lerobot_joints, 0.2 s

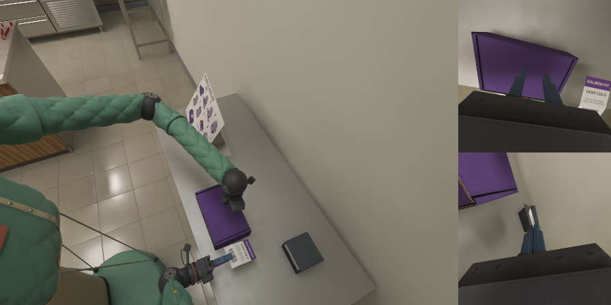R joints 64 48 -123 124 -39 -91 28, 610 -193 937, 99 -1 -16, 16 0 99, 0. L joints 60 26 -80 101 62 -91 72, 702 -23 948, 0 0 -100, -1 -100 0, 35. Torso joints 869. Base. Camera 529 -333 1814, 25 53 -81, 91 -41 2
{"right_j1.pos": 63.9, "right_j2.pos": 47.5, "right_j3.pos": -122.8, "right_j4.pos": 124.3, "right_j5.pos": -38.8, "right_j6.pos": -91.0, "right_j7.pos": 28.0, "right_grip.pos": 0, "left_j1.pos": 59.7, "left_j2.pos": 25.7, "left_j3.pos": -80.1, "left_j4.pos": 100.6, "left_j5.pos": 62.2, "left_j6.pos": -90.9, "left_j7.pos": 71.6, "left_grip.pos": 31, "t1.pos": 869.3, "forward.pos": 0.0, "left.pos": 0.0, "turn_left.pos": 0.0}

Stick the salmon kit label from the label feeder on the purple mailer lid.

{"right_j1.pos": 61.2, "right_j2.pos": 43.2, "right_j3.pos": -120.0, "right_j4.pos": 124.2, "right_j5.pos": -37.5, "right_j6.pos": -94.0, "right_j7.pos": 24.9, "right_grip.pos": 0, "left_j1.pos": 59.7, "left_j2.pos": 25.7, "left_j3.pos": -80.1, "left_j4.pos": 100.5, "left_j5.pos": 62.2, "left_j6.pos": -90.9, "left_j7.pos": 71.5, "left_grip.pos": 31, "t1.pos": 868.3, "forward.pos": 0.1, "left.pos": 0.1, "turn_left.pos": 0.1}
